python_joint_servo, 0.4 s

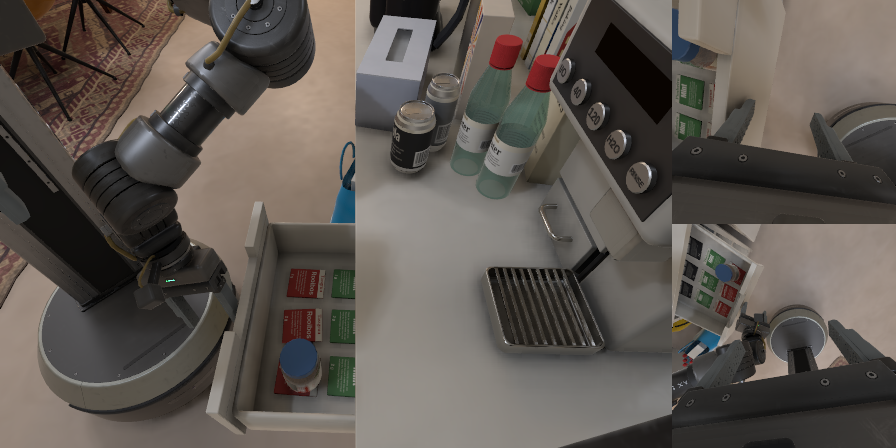R joints 136 -9 -134 97 -33 40 -161, 484 6 431, 0 0 -100, 0 -100 0, 110. L joints 71 18 -118 107 -61 -50 129, 446 137 72, 39 0 -92, -68 -67 -29, 73. Torso joints 666. Camera 769 122 617, -47 41 -78, 68 73 -2
right.servo_j([2.382, -0.165, -2.334, 1.700, -0.568, 0.690, -2.806])
right.gripper.move(0.110)
left.servo_j([1.233, 0.308, -2.054, 1.873, -1.064, -0.879, 2.244])
left.gripper.move(0.073)
torso.move(0.666)

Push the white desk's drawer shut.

right.servo_j([2.378, -0.168, -2.337, 1.692, -0.569, 0.694, -2.809])
left.servo_j([1.260, 0.336, -2.163, 1.725, -0.959, -0.979, 2.081])
left.gripper.move(0.075)
